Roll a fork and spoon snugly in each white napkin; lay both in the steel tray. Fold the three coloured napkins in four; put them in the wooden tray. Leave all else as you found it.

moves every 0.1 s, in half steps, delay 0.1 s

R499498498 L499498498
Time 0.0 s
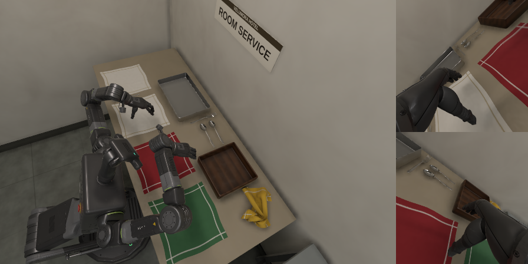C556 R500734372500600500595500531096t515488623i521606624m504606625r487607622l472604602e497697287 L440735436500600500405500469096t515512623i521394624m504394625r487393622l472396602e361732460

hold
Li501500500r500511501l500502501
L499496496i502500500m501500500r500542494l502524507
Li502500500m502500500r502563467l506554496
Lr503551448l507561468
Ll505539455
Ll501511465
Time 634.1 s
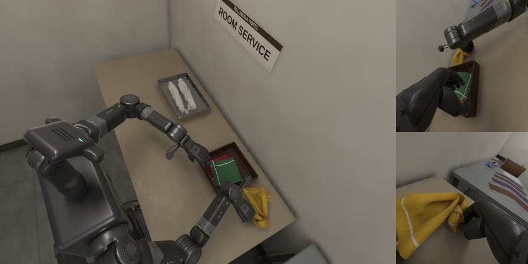C556 R586762309522597511564494423000t515549620i521556625m504552624r488552622l473554610e509735264 L521731360513599506413508548045t515483624i521423626m504423626r487423622l473421609e433695418

hold
Rt504519490
R499496498
R498488499
R498480499499496498500
R498470499499492498500m500495497l500499500
R498464499498490499500i498483493
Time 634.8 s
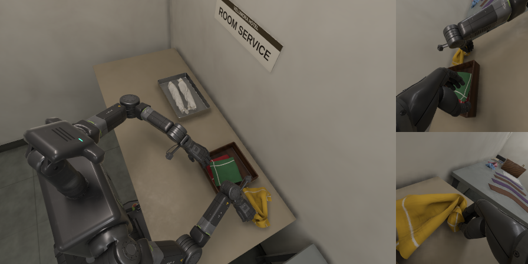C556 R585761309523597511564493424000t515549620i522556625m504552624r488550622l473552610e509735264 L521731360513599506413508548045t515483624i521423626m504423626r487423622l473421609e433695418

R498456499498490499500e515490488
R495450497498488499500
R495448495497488497500t504519490m501495498
R495448497497486497500
R495448495498486499500r500499500
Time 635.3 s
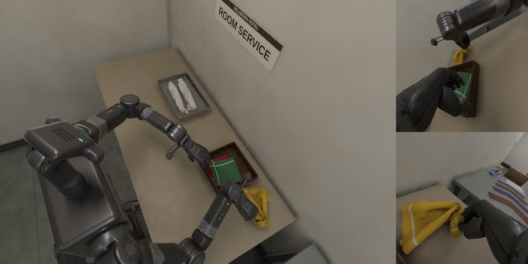C556 R585750309523597511572491431000t515549620i522555625m504551623r488550622l473552610e512733261 L521731360513599506413508548045t515483624i521423626m504423626r487423622l473421609e433695418

R495448495498486499500
R495448495498488499500t504519489m500494497
R495450495498488499500
R493456496498488499500
R493460496497490497500
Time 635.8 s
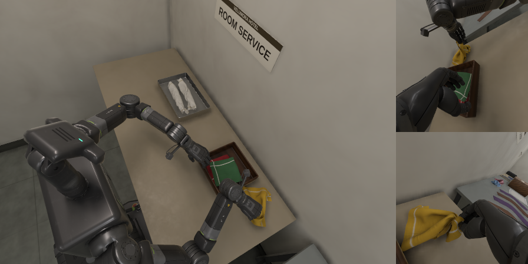C556 R584737308523597512579488440000t515550620i522555625m504551624r488549622l473552610e515730258 L521731360513599506413508548045t515483624i521423626m504423626r487423622l473421609e433695418

R495470495498494499500e512488491
R497478497498496499500
R498488499
R498494501500498500500
hold
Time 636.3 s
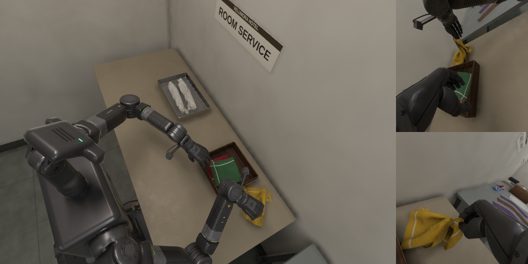C556 R583730307524596511583486445000t515550620i522555625m504551624r488549622l473552610e517728256 L521731360513599506413508548045t515483624i521423626m504423626r487423622l473421609e433695418

R498498499
hold
R498498499
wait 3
R498488501499498498500
R498478499499496498500
